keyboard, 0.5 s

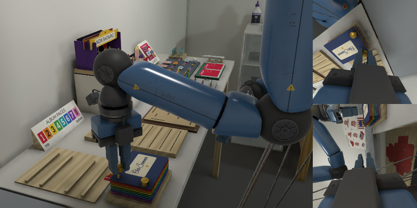R 172 400 684, -53 18 -83, 2 98 20, 13. L -81 406 563, 0 100 0, -86 0 -51, 17. Base. Camera 509, 0 42 91, 100 0 0

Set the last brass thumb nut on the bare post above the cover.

L> a3 f11 w6 x17
